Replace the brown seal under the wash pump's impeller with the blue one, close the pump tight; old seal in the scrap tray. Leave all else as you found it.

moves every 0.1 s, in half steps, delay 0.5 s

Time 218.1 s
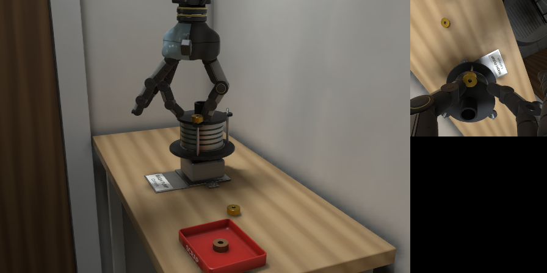C518 R492562477498600501401498513039t500463677i530610668m500525678r470610669e422416428

R522498550t500498501i500506496
R520500552m500491499r500511491
R482502534m500487498
R438498510t500499500m500490498
R436496485i500501499m500498499r500503498
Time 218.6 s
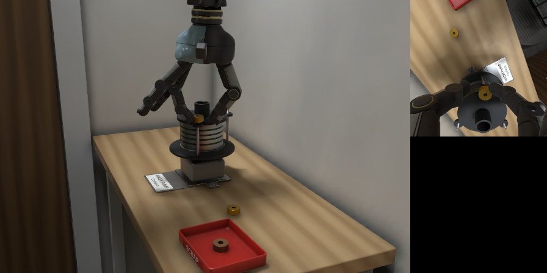C518 R499563471495600500401495514033t500475675i530617663m500531679r470610669e426417426

R464500462m500501500r500503497
R478504448i500502498m500503501r500502498
R477504443t500508499i500501499
R512502463t500512498
R559502489t500512498
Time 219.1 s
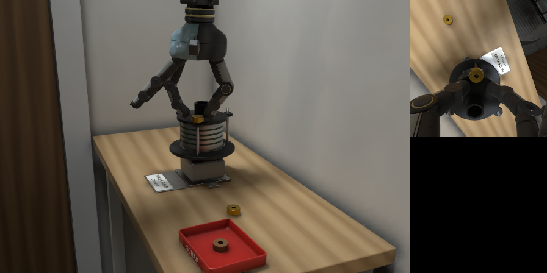C518 R495563480496600500401496514028t500473676i530622659m500524678r470621660e426418430

R562504514t500506499
R537502536t500501500i500501499
R520498550t500498500
R518500552m500490497
R482500534m500487497
